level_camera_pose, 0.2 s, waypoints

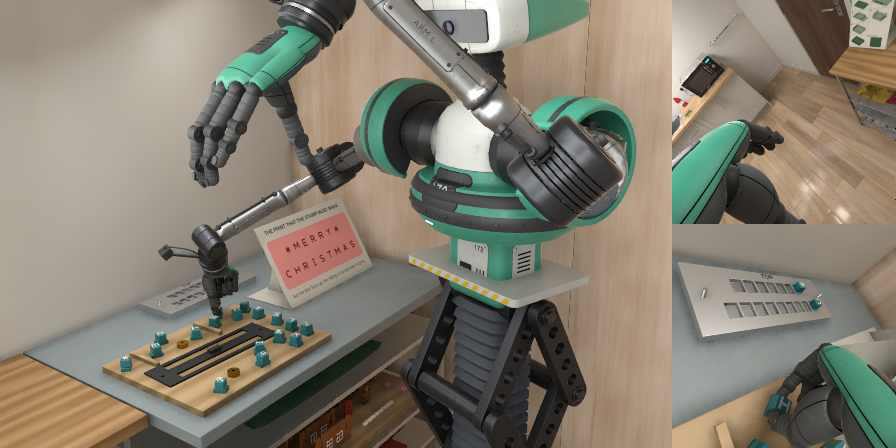R -308 688 1581, 0 100 -5, 0 5 100, 5, tips 15 32 124, 16 60 125, 7 44 68, -10 40 60, -21 39 54. L -87 153 720, 0 100 0, 84 0 54, 96, tips 15 12 123, 21 -106 124, 4 -106 125, -13 -107 122, -28 -104 102. Base. Camera 728, -1 29 96, 100 3 0
R423672645500600495500505600005t500500500i500500500m500500500r500500500l500500500 L478538430500600500584500554096t500500500i500500500m500500500r500500500l500500500 B500500500

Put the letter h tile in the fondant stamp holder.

R423670645500600495500505600000t501514495i502485495m500500498r500501498l500500498
